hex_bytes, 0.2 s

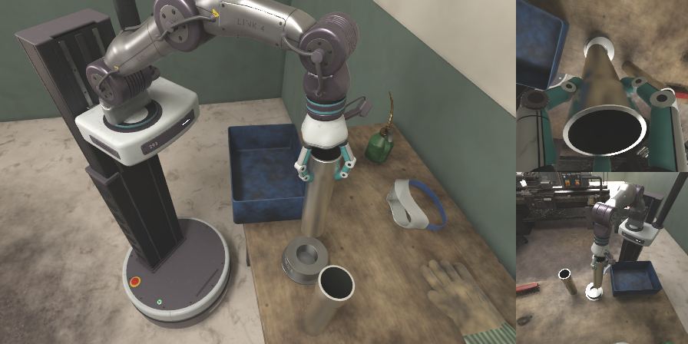R 130 403 368, 14 99 -8, 1 -8 -100, 45, tips 0 -30 122, 25 14 122, -24 14 122. Camera 724, 2 75 67, 100 -3 0

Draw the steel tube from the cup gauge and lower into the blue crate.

77861371681880A748C02800800800800800800800800800
